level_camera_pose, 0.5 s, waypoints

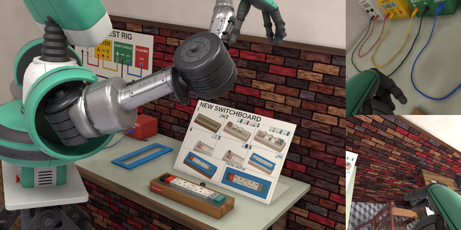R 210 137 1080, 0 100 0, 93 0 38, 96, tips 15 -12 123, 21 106 124, 4 106 125, -13 107 122, -28 104 102. L -354 670 1686, 0 100 0, 39 0 -92, 16, tips 15 -25 124, 15 -68 125, 7 -44 75, -10 -40 66, -22 -39 60. Base. Camera 744, 2 31 95, 100 -6 0
R552534520500600500593500538096t500500500i500500500m500500500r500500500l500500500 L412667672500600500539500408016t500500500i500500500m500500500r500500500l500500500 B500500500

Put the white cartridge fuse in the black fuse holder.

L411670671500600501539501408016l500500499
